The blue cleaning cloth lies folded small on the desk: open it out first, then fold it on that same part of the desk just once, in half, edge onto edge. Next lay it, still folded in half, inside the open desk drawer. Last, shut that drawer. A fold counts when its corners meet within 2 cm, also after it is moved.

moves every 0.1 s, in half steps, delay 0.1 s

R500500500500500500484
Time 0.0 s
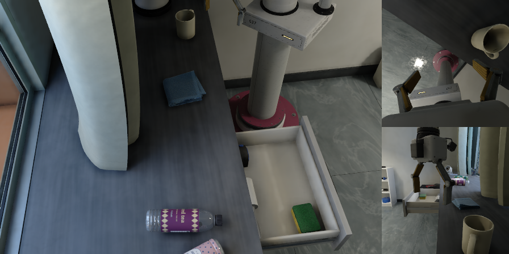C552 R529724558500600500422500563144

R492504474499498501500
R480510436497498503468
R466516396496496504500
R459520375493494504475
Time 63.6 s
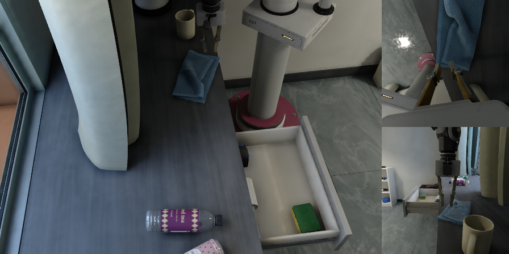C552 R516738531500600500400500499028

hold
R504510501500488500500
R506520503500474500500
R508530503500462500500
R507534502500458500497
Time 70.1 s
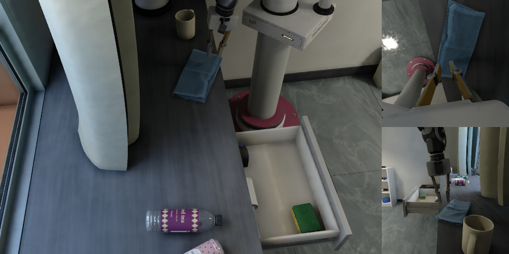C552 R519737522485599496401485494026

R471496436496548482500
R473498437495548483500
R473498437495548486500
R474500439493548490500
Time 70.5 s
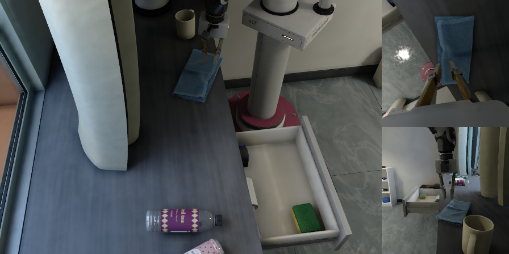C552 R515736513492600497402493517026

R475502437492550494500
R477502439490550498497
R480502439489550503500
R480504439490550504500
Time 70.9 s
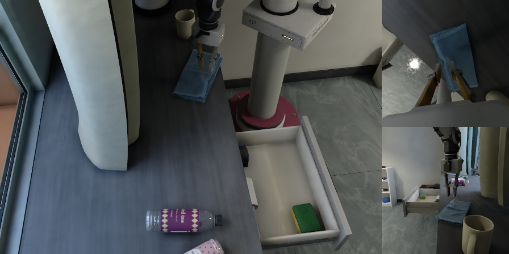C552 R510737502496600494411499545026

R481504438490552504500
R480506436490552504495
R481504438490552504500
R481504438490550504500
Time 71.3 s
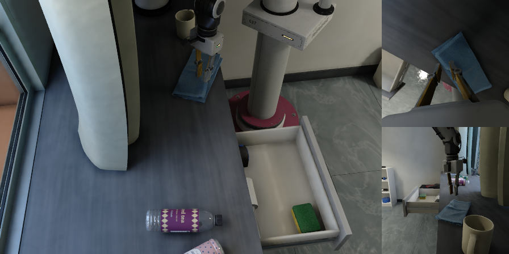C552 R507737493491599491427500568022

R481504438490550504500
R482504442491546503500
R485502459493532501500
R492502477496518501500
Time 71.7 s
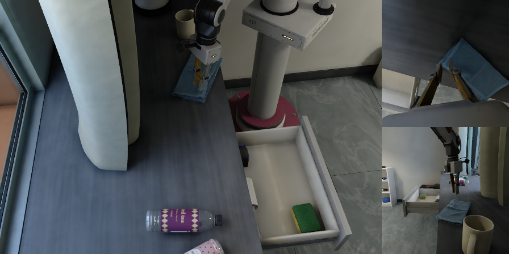C552 R504738483487599490448502585021

R497500491
hold
hold
R501502501500502500500
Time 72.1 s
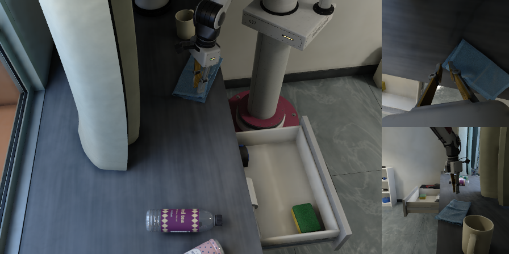C552 R504738481486598489452503588021

R500508506500514500500
R500514508501526499503
R498518510501538499500
R497520511501542499505
R497520511501546499500
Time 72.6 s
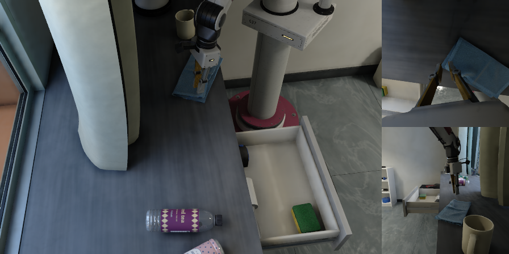C552 R504739482486598490459503591021

R498524513501544499500
R498530510503540497500
R498540510503532497500
R498548507506520497500
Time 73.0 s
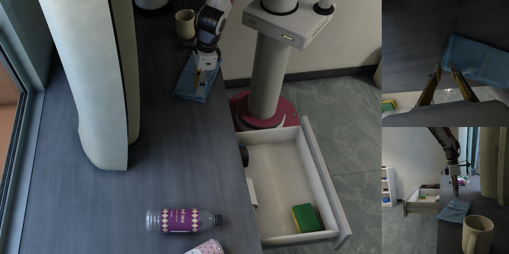C552 R503743484485599495484502599026

R499550504
R499538501504504499500
R500522500
hold
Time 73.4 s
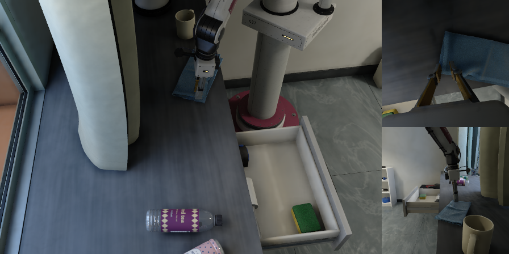C552 R503750485486599499493500600026

hold
hold
R499502501500500500494
R500500503500500500490
R500502506500500500490
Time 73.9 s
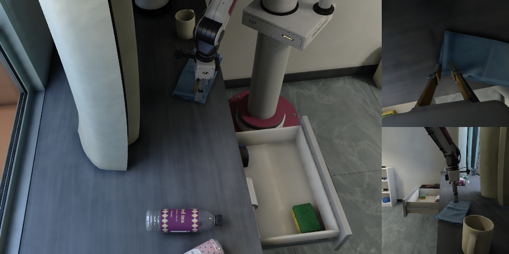C552 R503751485486599500494500600026

R500502506500500500490
R498502507500500500492
R500500508500500500493
R498498507500500500495
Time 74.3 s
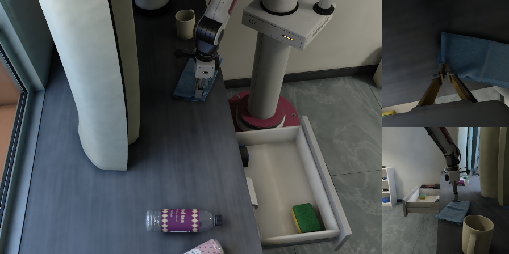C552 R503751486486599500494500600006

R501494504
R499480501
R500468500
R500470500
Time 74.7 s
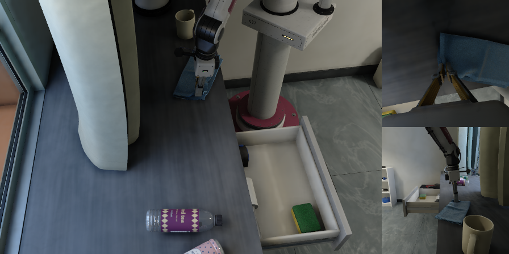C552 R503750487486599500494500600005

hold
hold
hold
hold
hold
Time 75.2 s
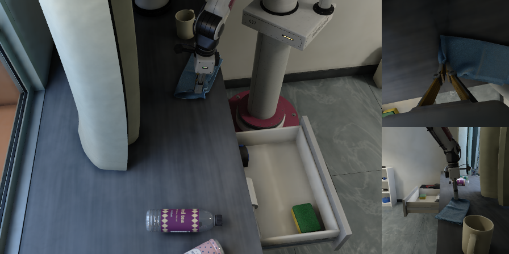C552 R503747487486599500494500600004

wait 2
R499506499
R500512497
R500518497
R500518497500500500510
R500512494
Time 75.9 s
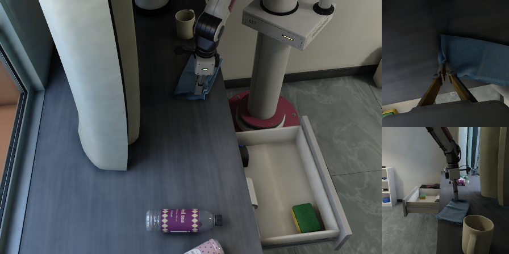C552 R503749486486599500494499600004

R500504492500500500515
R500500489
R502498490
hold
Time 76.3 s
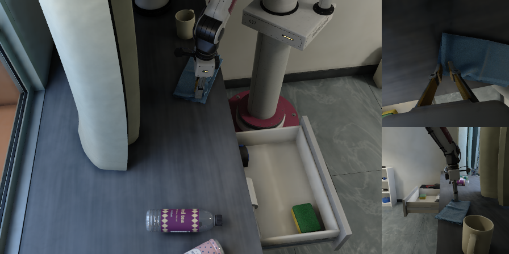C552 R503750485486599500494499600019

hold
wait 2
R499502499500500500497
R500504497500500500493
hold
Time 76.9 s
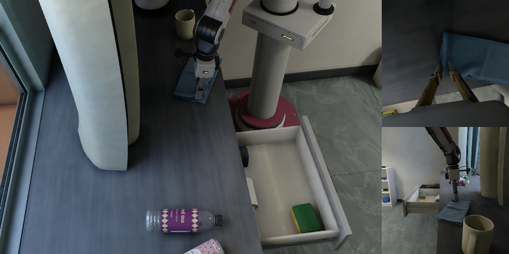C552 R503750484486599500494499600019

hold
R501502499500500500504
hold
hold
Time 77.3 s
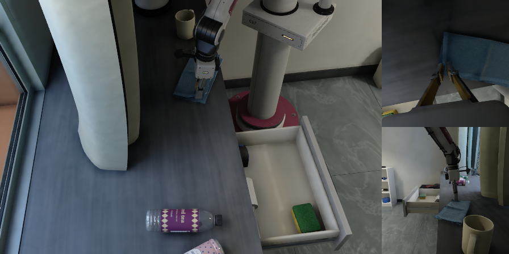C552 R503750484486599500494499600012

R500500500
hold
R500500500500500500497
R500500500500500500509
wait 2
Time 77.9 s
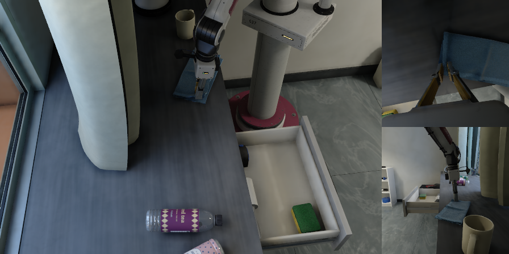C552 R503750484486599500494499600013

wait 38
R499500499500500500494
R499500499500500500494
R499500496500500500494
R500498497
R500494497
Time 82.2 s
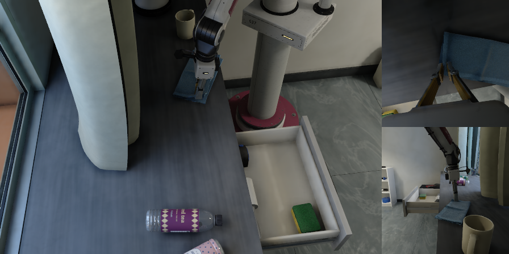C552 R503750484486599500494499600012

R501486496
R500480494
hold
R500490497
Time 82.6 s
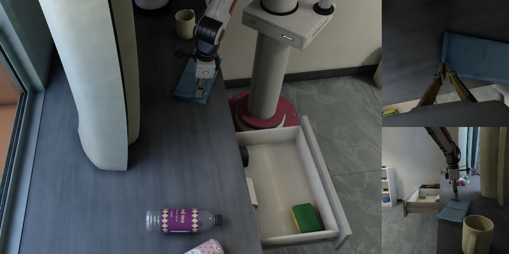C552 R503749483486599500494499600005

hold
hold
hold
R506500494483500500500
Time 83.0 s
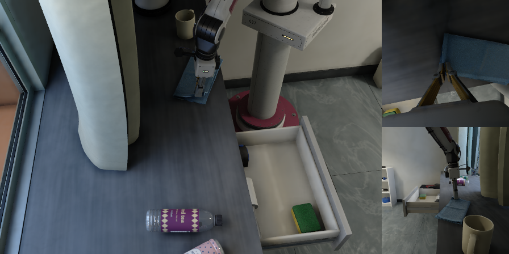C552 R503747483486599500494499600005

R511498489470500501500
R510496490469500502500
hold
hold
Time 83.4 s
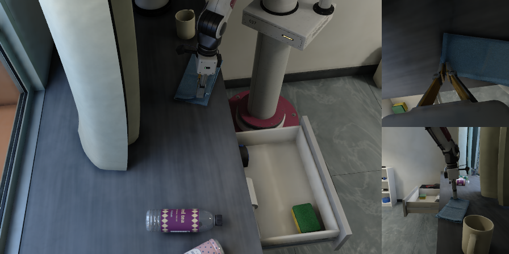C552 R505747482485598487494512599005

hold
R501500499
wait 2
R500502497500500500511
R499502496500500500523
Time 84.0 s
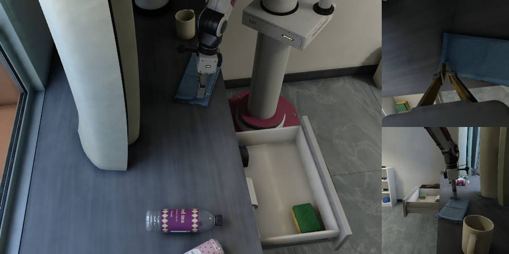C552 R505747481485598485494514599005

R497500491
R499492493500500500518
R500468500503502500500
R501442513504504499486
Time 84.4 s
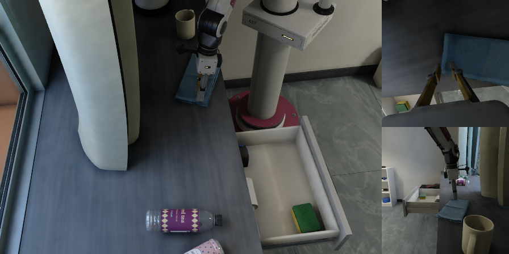C552 R505747480485598485494514599028

R503432525507508499500
R502440531510508499500
R503464525
R501482516506504500500
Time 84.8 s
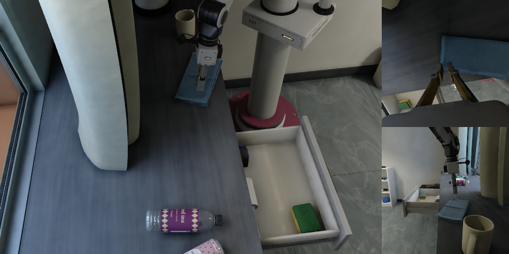C552 R505737484485598490497510599014

hold
hold
hold
hold
R511508543503508494497
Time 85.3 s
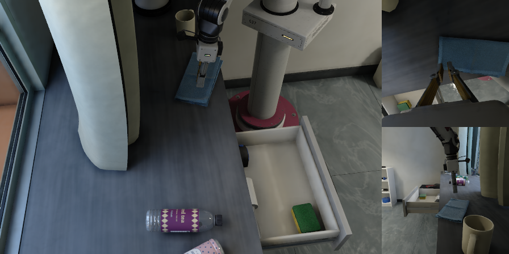C552 R505736485485598491498509600014

R522514585506516489495
R531520623507522485500
R536522635507524482497
R538526639509526480500
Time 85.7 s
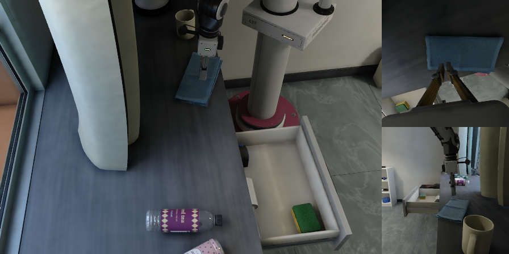C552 R508738497490599495506506600007

R539528638509526480500
R542534635507526485500
R546538628504522490500
R552544611503518494500
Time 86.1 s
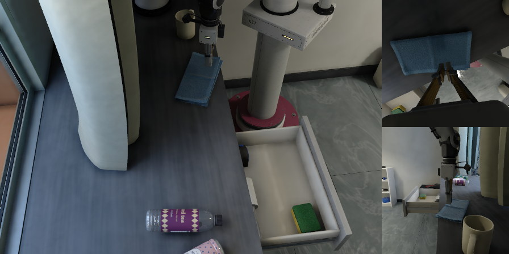C552 R514742516498600498519502598007

R554546587503514497500
R550544557
R543534533503504500505
R521494519499500501500
